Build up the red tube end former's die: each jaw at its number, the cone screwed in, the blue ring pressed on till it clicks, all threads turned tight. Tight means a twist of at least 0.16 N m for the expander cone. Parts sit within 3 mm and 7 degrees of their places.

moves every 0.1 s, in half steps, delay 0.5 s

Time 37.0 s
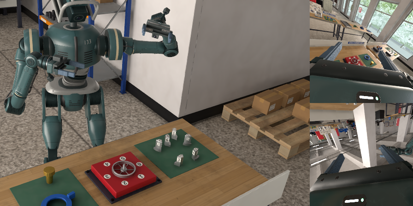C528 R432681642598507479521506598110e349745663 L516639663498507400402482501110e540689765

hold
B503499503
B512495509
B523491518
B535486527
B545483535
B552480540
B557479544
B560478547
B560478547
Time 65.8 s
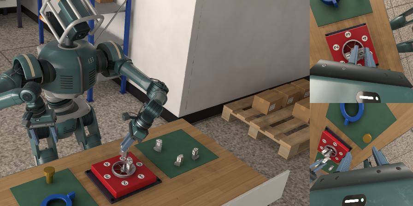C528 R418714548522598503403522497061e340693559 L490731572449586493486500599019e523701649

L500520502
L500518502
hold
hold
hold
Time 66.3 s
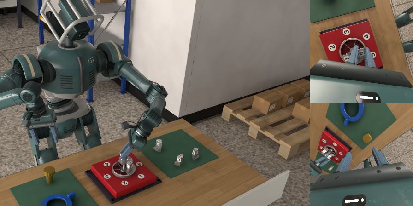C528 R418714548522598503403522497061e340693559 L490741572449586493486500599019e522706649

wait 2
L500498500500500500510
hold
L502496500
L504490501
L508478501
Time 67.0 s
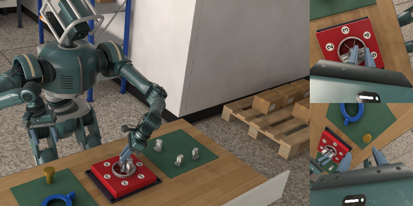C528 R418714548522598503403522497061e340693559 L490745572449586493486500599019e522708650

L516466503500498500500
L535454508500490500500
L556450517500482498500
L579466525500478498500
L596492532500476500511
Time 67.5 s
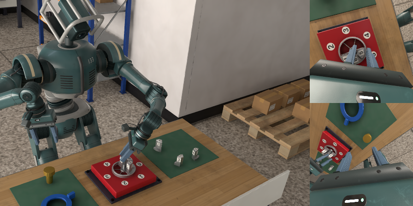C528 R418714548522598503403522497061e340693559 L491743572449586493486500599029e522707650

L604504533500476502500
L604506535500476502500
L604510535500476500500
L604514533500476500500
L602520531500478502500
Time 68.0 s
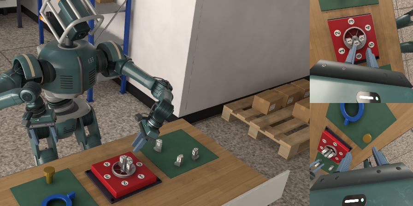C528 R418714548522598503403522497061e340693559 L505733577451586486473500596030e528702656

L600528532498478502500
L596538532498478502500
L587542528500480502500
L564536518500486502500
L539524512500492502500
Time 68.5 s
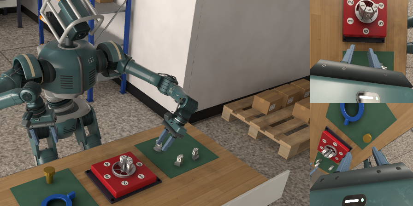C528 R418714548522598503403522497061e340693559 L533735587454585475452500588040e535702670

L517512507500496500500
L506504501
hold
hold
L498508502500502500500
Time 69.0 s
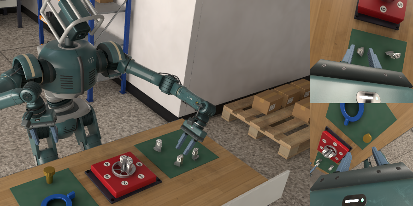C528 R418714548522598503403522497061e340693559 L555745595457584466438500578040e537704675

L498516502500504500492
L496528499500504500500
L490534496500504500500
L489530494500504500500
L491518494
L494508497
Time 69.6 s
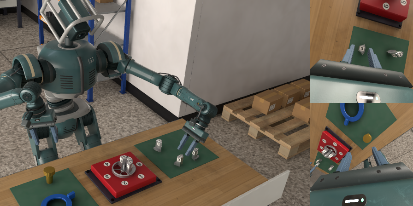C528 R418714548522598503403522497061e340693559 L556746595458584466437500578040e537704675

hold
L500500500
L502500500500500500468
hold
L500500500
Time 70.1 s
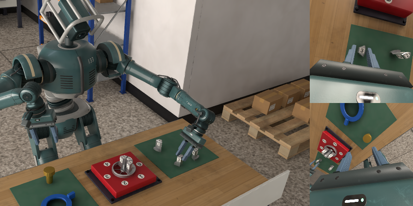C528 R418714548522598503403522497061e340693559 L554753594457584467440500580032e535707674

hold
L500498500
L500484500
L498464500500498500500
L492438497504488499500
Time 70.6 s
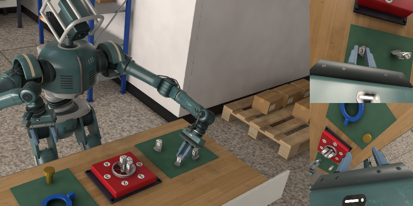C528 R418714548522598503403522497061e340693559 L554753594457584467440500580020e535707674

L487422492509476497500
L480424489509470495500
L470438485509466493500
L462452482509464493500
L457462479509462495500
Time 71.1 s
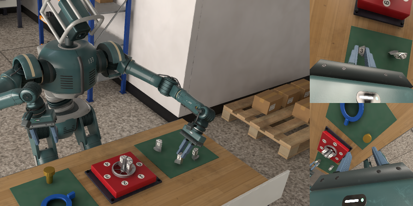C528 R418714548522598503403522497061e340693559 L554749594457584467438499579019e536706674

L451474476507462497500
L445482475505462497500
L440490472505462497500
L436494471505462497500
L436496471503462496500
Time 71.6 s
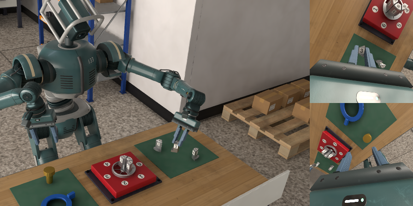C528 R418714548522598503403522497061e340693559 L546732590472589464418497557019e539700679

L438496472501462496500
L438496472499462496500
L436496471496462497500
L436496471496462497500
L438498472496462497500
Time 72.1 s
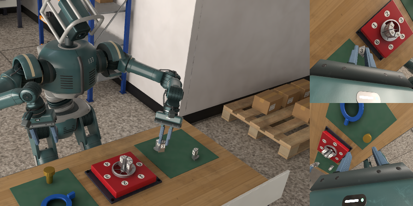C528 R418714548522598503403522497061e340693559 L531729582489592462403498524019e538698676

L440498472494462497500
L440498472492462499500
L442498472490462498500
L443500475488464498500
L443502475488464498500
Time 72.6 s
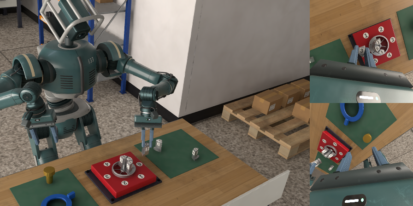C528 R418714548522598503402522497061e340693559 L514728574507591460401502489019e534698665

L445504475488464498500
L456502481490470498500
L470502487492480499500
L485500494494490499500
hold
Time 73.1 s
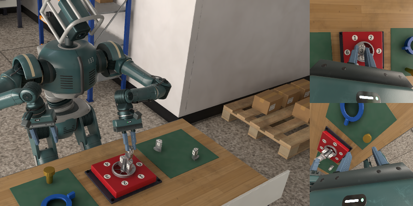C528 R418714548522598503402522497061e340693559 L498728566524587457411502455019e526698651

hold
hold
L500504500500498500500
L498512502
L498524502
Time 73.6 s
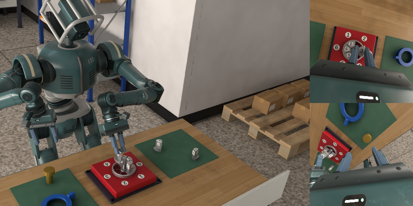C528 R418714548522598503403522497061e340693559 L490729562534584457421500438019e517699642

L500532502
L502542502
L500544500
L498538500
L498526500
L498520500
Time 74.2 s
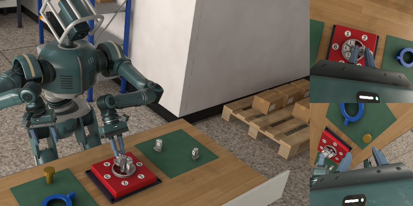C528 R418714548522598503403522497061e340693559 L489733562534584457422500438019e517700642

L498518500
hold
L500500500500500502500
hold
hold
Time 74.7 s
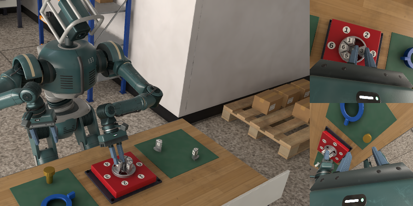C528 R418714548522598503403522497061e340693559 L490743562534584457422500437019e516706644

L498500500500500500510
hold
L498496502
L500488502
L497476506
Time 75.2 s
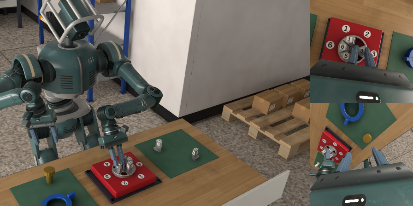C528 R418714548522598503403522497061e340693559 L490745562534584457422500437019e516707644

L498466514500498500500
L513454532502492500500
L536450550502486500500
L556468570500484500500e551476547
L565492585500484500511e560486566
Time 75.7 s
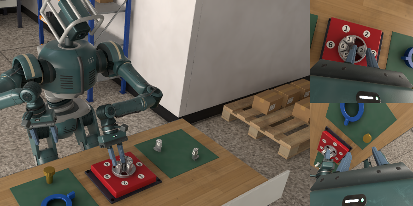C528 R418714548522598503403522497061e340693559 L489743562534584457422500437029e516706644

L570504592502484500500e557498576
L570508592502482500500e552500581
L571508590500482498500e547502587
L569512590500484498500
L569518590500484500500
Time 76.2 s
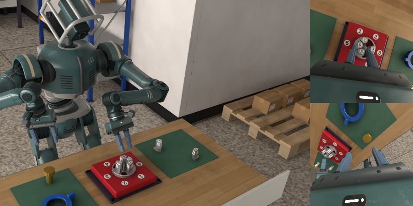C528 R418714548522598503403522497061e340693559 L497733575538584461428500430029e523701649

L567524588500482500500
L563532585500484498500
L558534578500486498500
L543530558500490500500
L529522537500492500500
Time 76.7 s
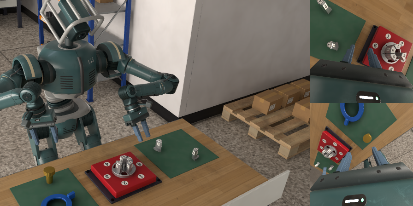C528 R418714548522597503403522497061e340694559 L515735601544584467440500420040e537701673

L514512516
L503502505
hold
L500500500
L500504500500500500492
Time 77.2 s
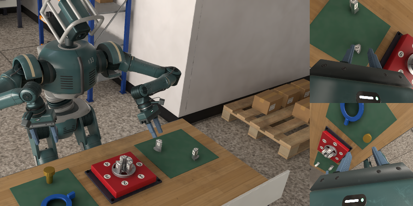C528 R418714548522598503403522497061e340694559 L529743621548583472450500413040e541703699

L502518500
L504532501
L509536497
L511532492500502500500
L509520493
hold
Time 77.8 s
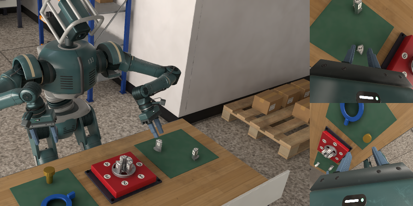C528 R418714548522598503403522497061e340694559 L530744622549583473451500413032e541703702

hold
L500498500500500500468
hold
L500500500
hold
